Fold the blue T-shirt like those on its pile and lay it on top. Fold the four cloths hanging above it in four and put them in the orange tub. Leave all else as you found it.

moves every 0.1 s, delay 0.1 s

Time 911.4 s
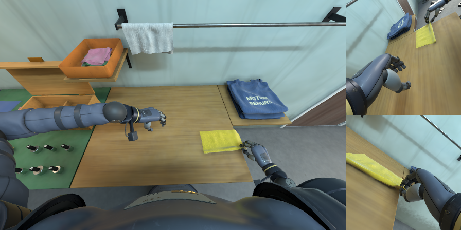C554 R597657305484581556488442581000t516543622i520558625m504558625r487554622l472556609e577612192 L478621320509599505413511452043t515482624i521424626m504424626r487423622l472422609e377563284 E497554

hold
hold
R500499501
R500499502t500501500i500497499m500500499r500502500l500502500
R500498502t499492501i500503500m500505500r500508500l500507500
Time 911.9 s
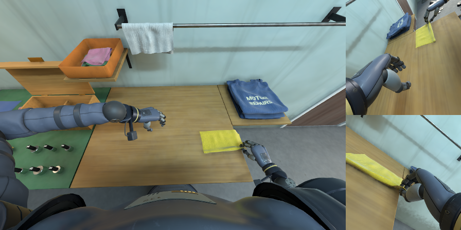C554 R597657306484581556488442581000t516543622i520558625m504558625r487554622l472556609e577612192 L478621320509600505413510452043t515482624i521424626m504424626r487423622l472422609e377563284 E497554

R500498502t499489502i501505500r500509500l501507500
R500498502t499482502i501512501m500511501r500513500l500512500
R500498502t500487502i500509501m500508501l500509500
Rt500490501l500507500
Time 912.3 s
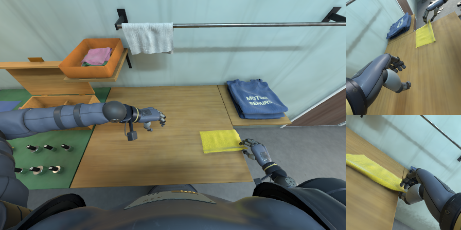C554 R597656307484581556488442581020t515532624i521566625m504566625r487566622l472567610e578612192 L478621320509600505413510452043t515482624i521424626m504424626r487423622l472422609e377563284 E497554

R500501500t500491501
Rt500491501
Rt500490501
Rt500490501
Rt500490501
Rt500488502i500502500m500501500r500502500l500502500
R502503496
